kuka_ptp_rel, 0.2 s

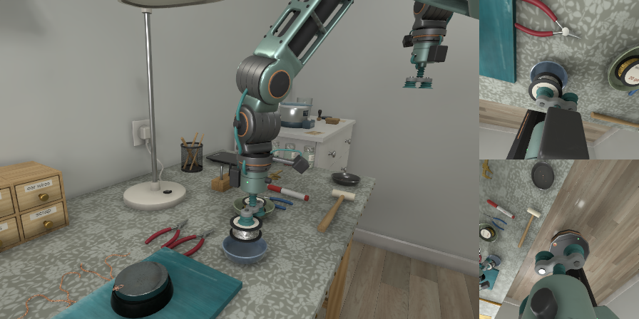R joints 129 -2 64 78 73 -44 -12, 532 2 331, 0 0 -100, 0 -100 0, 40. L joints 119 6 -40 114 -32 -9 26, 414 456 70, 0 0 -100, 73 -69 0, 0. Torso joints 645. Camera -75 607 336, 93 -23 -28, -23 -97 4

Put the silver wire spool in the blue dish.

R: PTP_REL {A1 0.04, A2 0.12, A3 0.10, A4 0.21, A5 0.00, A6 0.08, A7 0.11}
L: PTP_REL {A1 -2.54, A2 0.86, A3 1.37, A4 -1.12, A5 0.55, A6 1.88, A7 0.33}
